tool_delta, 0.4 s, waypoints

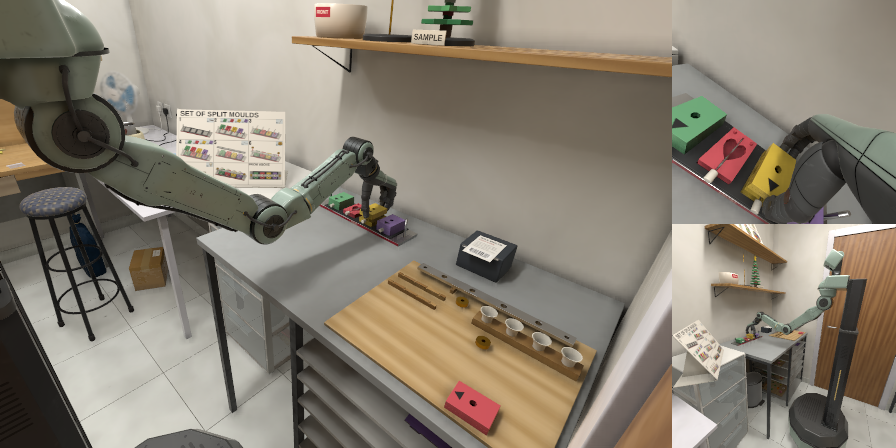R 150 534 1089, 1 100 1, 73 -2 68, 71, tips 20 12 149, 31 102 150, 8 101 150, -14 52 68. Base. Camera 594, 2 48 88, 100 -3 0

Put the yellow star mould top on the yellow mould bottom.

R499500511500499499485t501519498i499490499m500489498r500500500 B500500500
